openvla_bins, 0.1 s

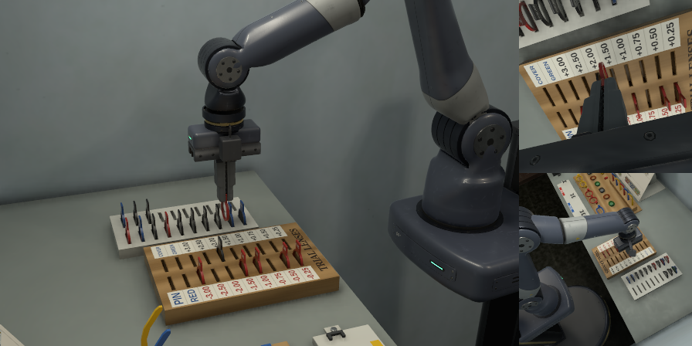R -58 34 1089, -1 91 41, 95 -12 30, 2. Camera 609, 0 -91 -41

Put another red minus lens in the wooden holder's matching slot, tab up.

141 132 118 128 128 128 0
